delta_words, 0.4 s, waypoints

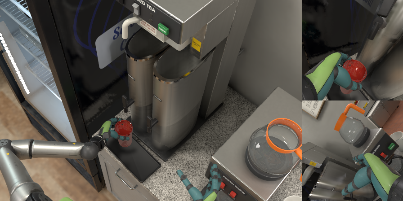R 159 1049 415, -22 0 97, 96 18 22, 96, tips 15 -12 123, 21 106 124, 4 106 125, -13 107 122, -28 104 102. L -100 1428 760, 76 59 25, 28 5 -96, 70, tips 15 -1 125, 20 -86 126, 4 -84 126, -12 -83 122, -28 -85 109. Camera 2442, 1 84 54, 100 -2 0

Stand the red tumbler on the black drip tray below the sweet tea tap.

R right 0 L right 1 down 17 away 11 close 15t500488501i500502500m501512498r500500500
